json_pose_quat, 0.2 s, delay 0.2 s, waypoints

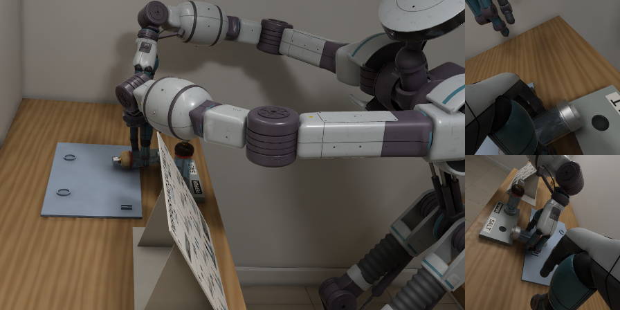R 702 -537 164, 0 0 -100, 44 90 0, 20, tips 21 30 153, 23 86 155, 8 54 93. L 736 -323 44, -11 14 -98, 3 99 14, 54, tips 22 -19 153, 30 -95 155, 6 -93 154. Base. Camera 1065 1231 809, -33 -85 -42, -94 30 13
{"right": {"position": [0.702, -0.537, 0.164], "rotation": [0.001, 0.224, 0.975, -0.002], "gripper": 0.020, "thumb": [0.021, 0.030, 0.153], "index": [0.023, 0.086, 0.155], "middle": [0.008, 0.054, 0.093]}, "left": {"position": [0.736, -0.323, 0.044], "rotation": [0.058, -0.010, -0.996, -0.071], "gripper": 0.054, "thumb": [0.022, -0.019, 0.153], "index": [0.030, -0.095, 0.155], "middle": [0.006, -0.093, 0.154]}, "base": [0.000, 0.000, 0.000]}

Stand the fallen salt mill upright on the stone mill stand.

{"right": {"position": [0.702, -0.536, 0.165], "rotation": [0.002, 0.226, 0.974, -0.003]}, "left": {"rotation": [0.057, -0.009, -0.996, -0.072], "gripper": 0.050, "thumb": [0.022, -0.020, 0.153], "index": [0.030, -0.094, 0.155], "middle": [0.006, -0.085, 0.154]}, "base": [0.001, 0.000, 0.000]}
